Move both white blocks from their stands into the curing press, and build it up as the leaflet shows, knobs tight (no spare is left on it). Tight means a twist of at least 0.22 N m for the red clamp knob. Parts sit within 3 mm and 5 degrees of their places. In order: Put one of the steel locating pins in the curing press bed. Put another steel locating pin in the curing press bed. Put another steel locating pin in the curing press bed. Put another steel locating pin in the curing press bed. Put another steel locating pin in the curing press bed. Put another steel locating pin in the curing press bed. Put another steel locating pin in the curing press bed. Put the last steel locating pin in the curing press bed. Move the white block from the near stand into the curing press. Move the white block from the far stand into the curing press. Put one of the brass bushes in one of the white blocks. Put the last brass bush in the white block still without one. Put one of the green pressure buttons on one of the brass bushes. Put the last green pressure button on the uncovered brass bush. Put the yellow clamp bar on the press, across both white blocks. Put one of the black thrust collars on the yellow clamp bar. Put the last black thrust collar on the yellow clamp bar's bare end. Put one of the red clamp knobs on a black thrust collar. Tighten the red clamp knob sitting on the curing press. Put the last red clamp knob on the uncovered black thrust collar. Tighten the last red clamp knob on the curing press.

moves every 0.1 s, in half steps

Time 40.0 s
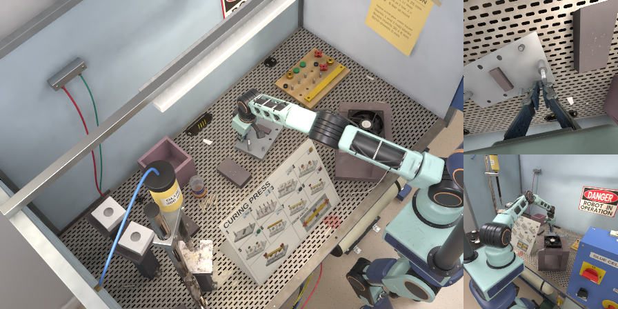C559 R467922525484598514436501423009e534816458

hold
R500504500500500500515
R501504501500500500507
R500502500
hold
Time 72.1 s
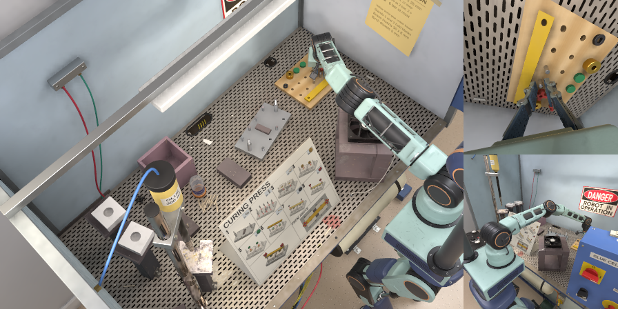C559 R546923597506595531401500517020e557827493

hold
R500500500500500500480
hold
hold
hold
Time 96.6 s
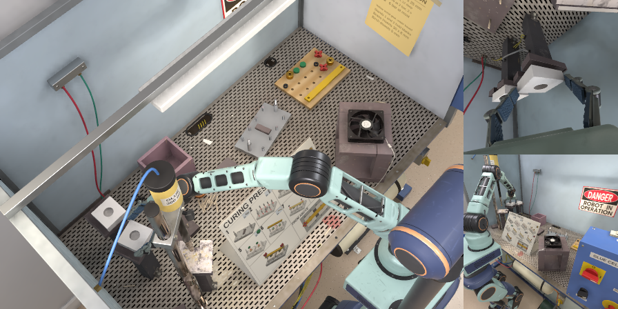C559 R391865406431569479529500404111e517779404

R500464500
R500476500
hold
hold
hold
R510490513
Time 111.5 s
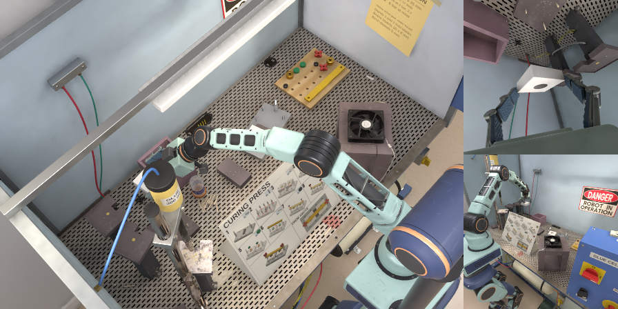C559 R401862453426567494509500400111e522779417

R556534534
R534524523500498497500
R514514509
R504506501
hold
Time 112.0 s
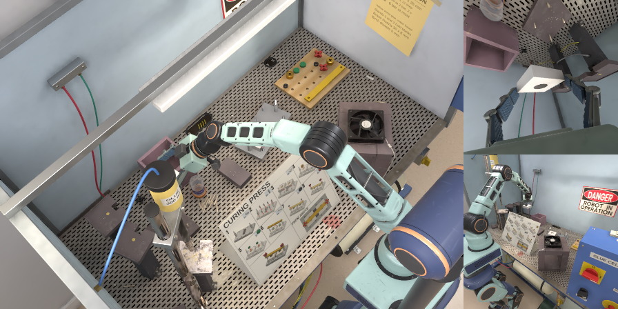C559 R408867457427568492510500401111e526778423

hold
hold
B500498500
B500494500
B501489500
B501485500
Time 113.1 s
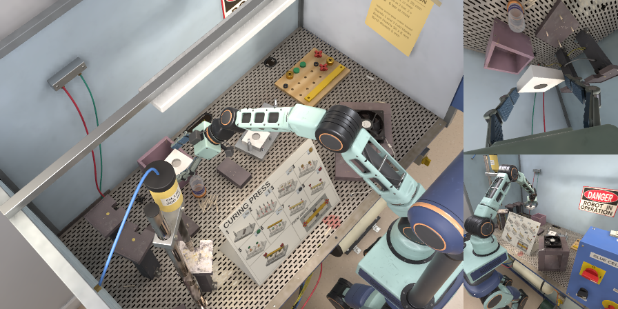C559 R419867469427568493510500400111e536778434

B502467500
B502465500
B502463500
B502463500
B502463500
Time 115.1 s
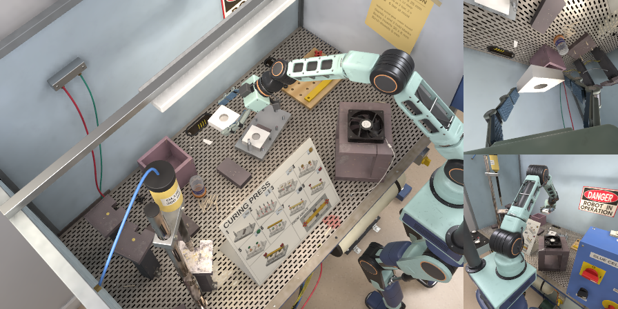C559 R456867510427568492510500400111e574778476

hold
hold
R510500510
R523506523500498500500
R541516538
R553528551499496501500
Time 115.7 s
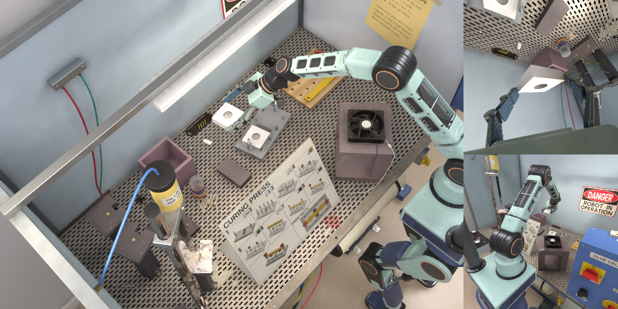C559 R461869514428568492511500401111e576778479

R558536558499494501500
R560546561500494500500
R561550558500494500500
R559552557500496500500
R559552557499496501500e515530544
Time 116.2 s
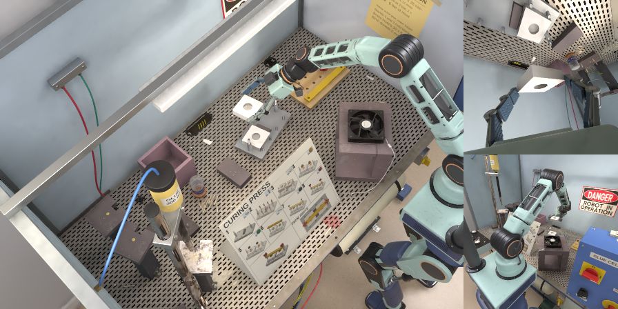C559 R477881530428568488516500401111e583783493

R558554558500496500500e514534545
R560554561500494500500e518536547
R558548558
R548546546500498500500
R532540530
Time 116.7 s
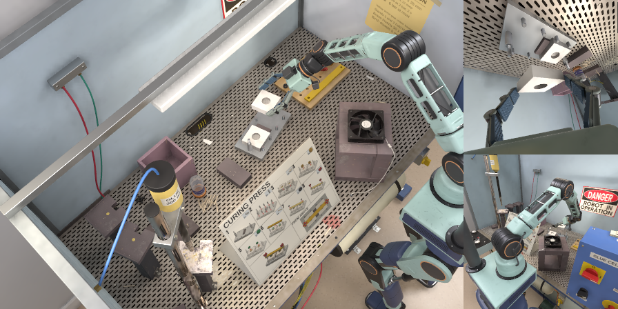C559 R492895545428567485520499402111e588792505

R515536516
R504530504
R500516500
hold
R500498500
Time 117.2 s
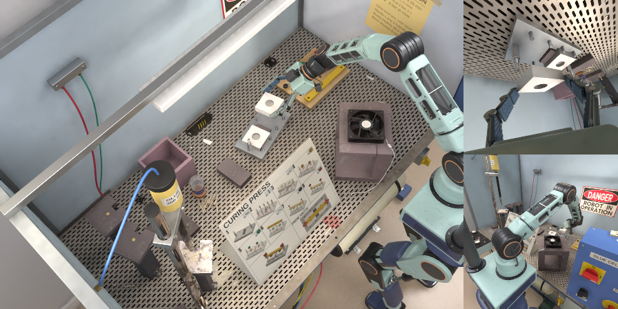C559 R494902547428568485520499402111e588796508

hold
R500498500500498500500
hold
R500500500
hold
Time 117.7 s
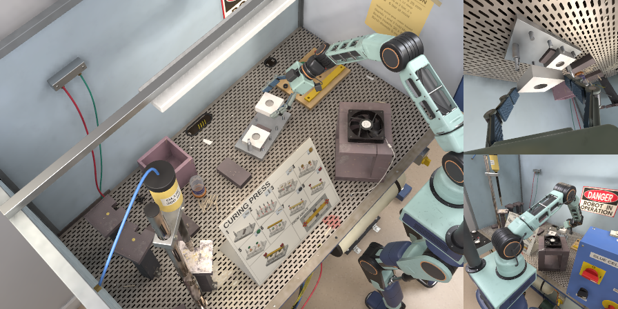C559 R494902547428568484521499402111e588796508

hold
hold
R497514500500500503500
R494530500
R496544499
R500546500500502500500
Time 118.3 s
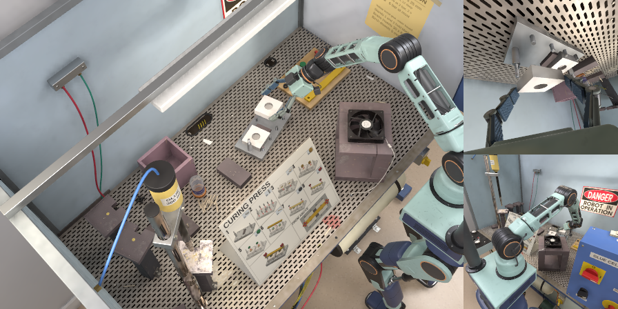C559 R493908547427567484521499402111e587801510

R501542501
R501532501
R500526500
R501522501
R501522501
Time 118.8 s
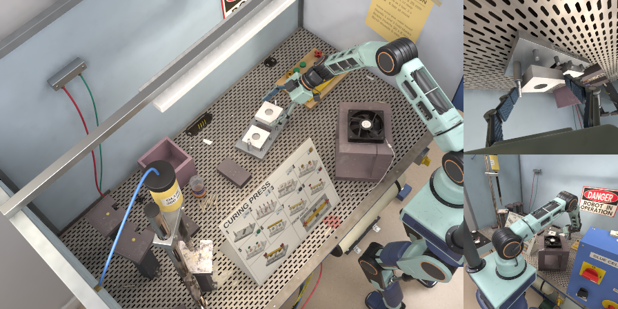C559 R494917547427567485520499402111e587808513

R501516501
R501510501
hold
hold
hold
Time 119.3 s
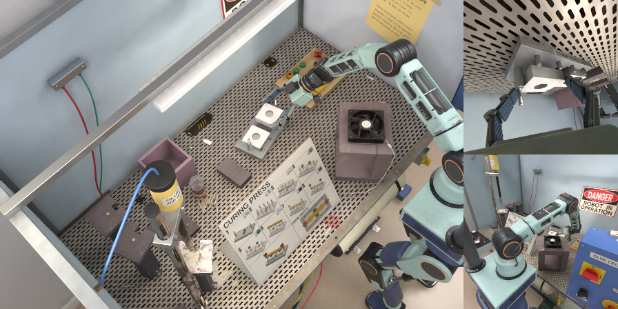C559 R494919547427567485520499402111e587810514

R500506500
R500516500
R500520500
R500518500
R500510500
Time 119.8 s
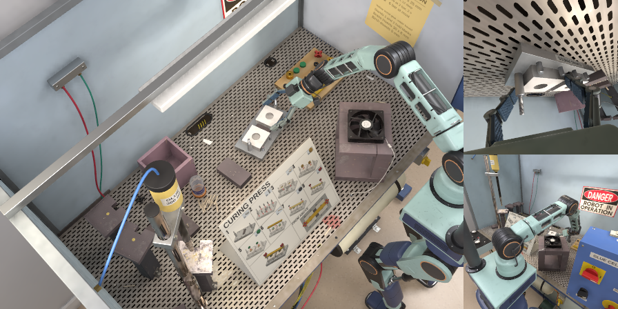C559 R494923547427567485520499402111e586813515

hold
hold
R500504500500500500514
R500504500500500500506
hold
hold
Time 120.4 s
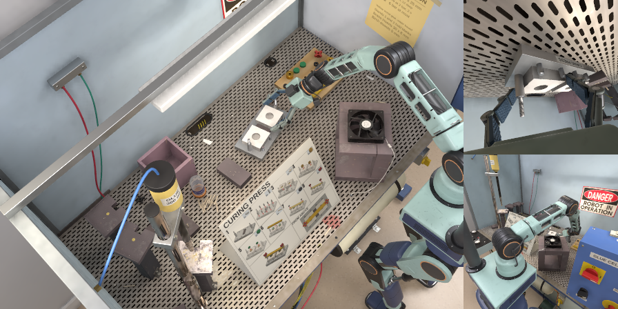C559 R494924547427567485520499402117e587813515

hold
hold
R500482500e494484491
R500466503
R500456517501508496500
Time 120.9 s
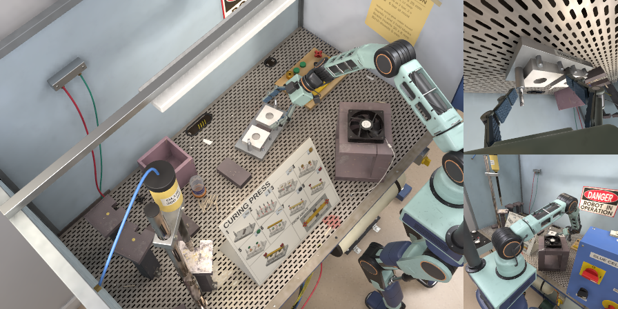C559 R494919548427567485519500402117e586810514

R501458535501516493500
R497454557501526490500
R495458572500532486486
R493462575500534486500
R497466574500534486460
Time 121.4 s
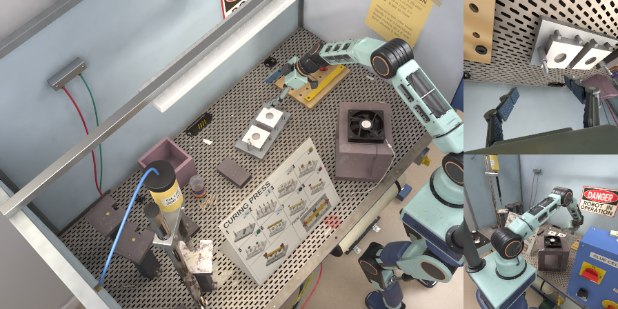C559 R493907565434575505492499400105e582802507

R501466572500536486462
R505468571499536484460
R510472569497536486460
R518474567497536486466
R528474562496534487500
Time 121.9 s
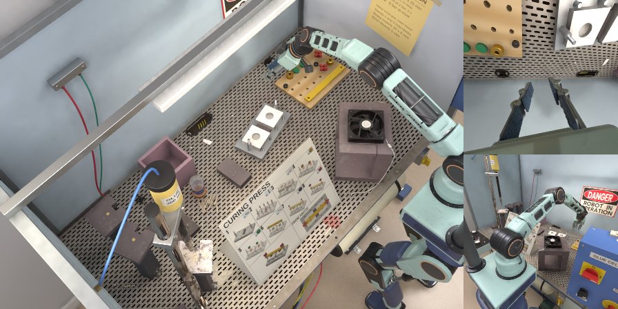C559 R496899584449583522460500408037e572803500

R538478558496534487500
R553488554494536486500
R562500546493536487500
R563518536492534489500
R561538527493532490500e489530503
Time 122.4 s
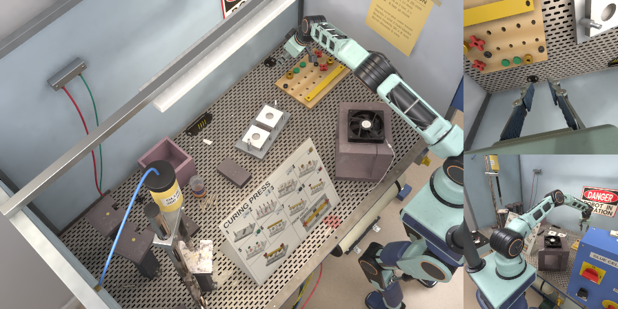C559 R512899597468590529432500426037e569809500

R542558517494526491500
R523566509494520494500
R511558506497512497500
R503540503
R499518499
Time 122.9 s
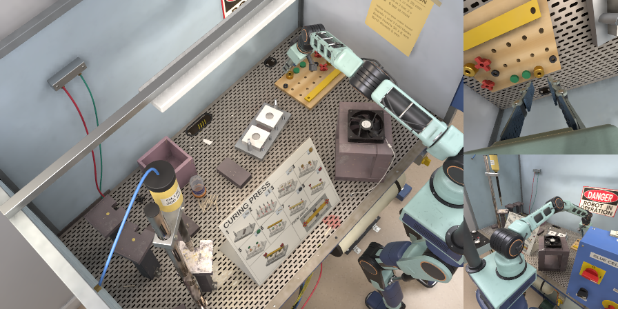C559 R516912599475592530424500435037e567819502

R500506500
hold
R500500500
hold
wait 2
R500510500
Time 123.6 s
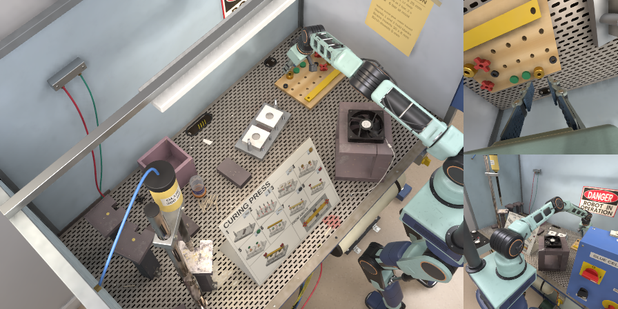C559 R516913599475592530424500435037e567819502

R499522501
R500534503499500499500
R500538503
R499534501
R500522500
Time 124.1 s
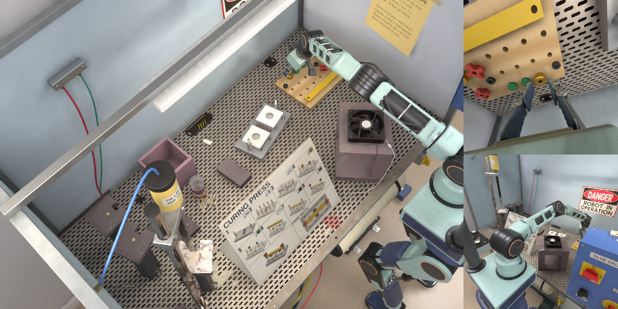C559 R516921599475592530424501435037e568825504

R500512500
hold
hold
R500500500500500500463
hold
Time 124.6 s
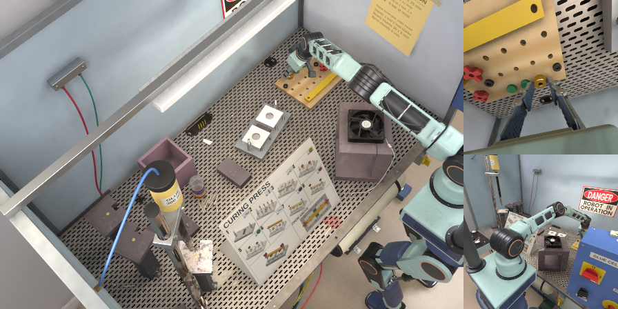C559 R516923599475592530424501435036e568826504

hold
hold
hold
hold
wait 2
R500486500
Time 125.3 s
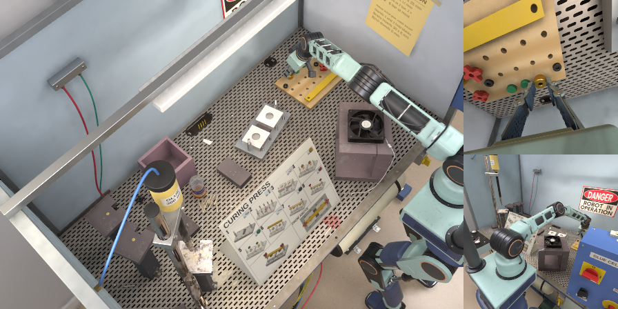C559 R516923599475592530424501435029e568826504

R500472500
R499462499
R500464500
R500478500
hold
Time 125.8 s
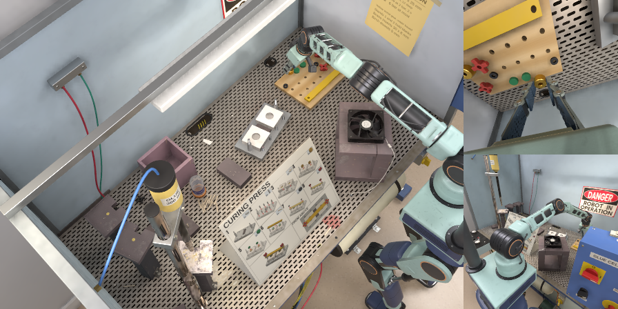C559 R516915599475592530424500435029e568821503

hold
hold
R494490486
R487480470500498500500
R478464449e475450455
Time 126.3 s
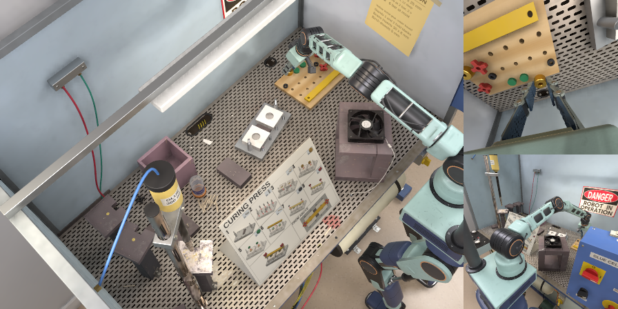C559 R515913596475592530424500435029e566818500

R472456432501498499500e471438439
R468452419503496500500e475430432
R467452412500496500500e482434431
R467454412499496499500e485444433
R464460409499494499500e486450432
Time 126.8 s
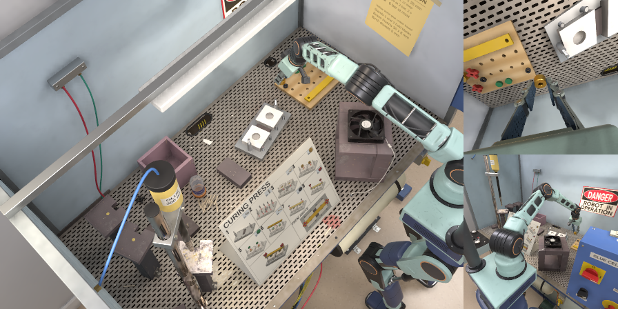C559 R506901574473592530426501432029e561800482

R462470408
R461480406499496499500
R464502412499496499500
R468528422497496500500
R478552446
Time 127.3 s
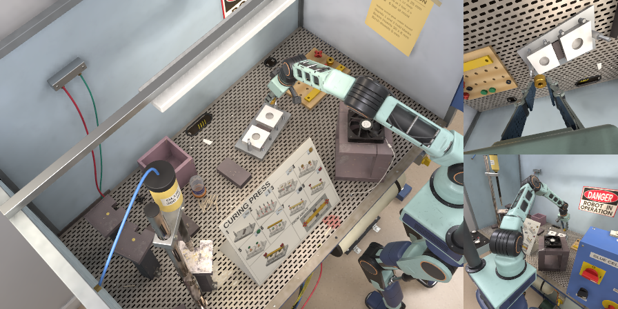C559 R496899550472592528429500429029e557792466

R490562473
R496554490500498500500
R500538497
R500518500
hold
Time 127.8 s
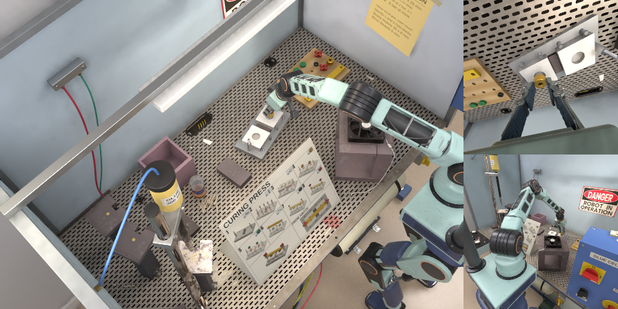C559 R495911547472592528430501429029e555797467

hold
hold
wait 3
R499508499
R497518500e493514499
R497520500
